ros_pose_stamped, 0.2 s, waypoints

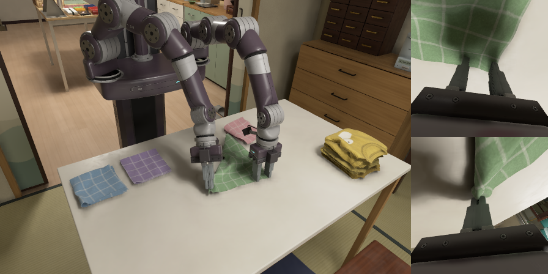R 538 -36 809, 52 -19 -84, 61 77 20, 2. L 575 155 794, 6 0 -100, 10 99 0, 38. Base. Camera 1063 -414 1420, -69 47 -56, 54 84 4
right_pose: {position: {x: 0.5376, y: -0.0359, z: 0.8088}, orientation: {x: 0.339, y: 0.896, z: 0.003, w: 0.286}}
right_gripper: {position: 0.0021}
left_pose: {position: {x: 0.5752, y: 0.1547, z: 0.7943}, orientation: {x: 0.051, y: 0.998, z: -0.001, w: 0.032}}
left_gripper: {position: 0.0380}
base: {forward: 0.0000, left: 0.0000, turn_left: 0.000}

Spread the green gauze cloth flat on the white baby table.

right_pose: {position: {x: 0.5376, y: -0.0358, z: 0.8088}, orientation: {x: 0.339, y: 0.896, z: 0.003, w: 0.286}}
right_gripper: {position: 0.0000}
left_pose: {position: {x: 0.5746, y: 0.1548, z: 0.7913}, orientation: {x: 0.050, y: 0.998, z: -0.001, w: 0.032}}
left_gripper: {position: 0.0382}
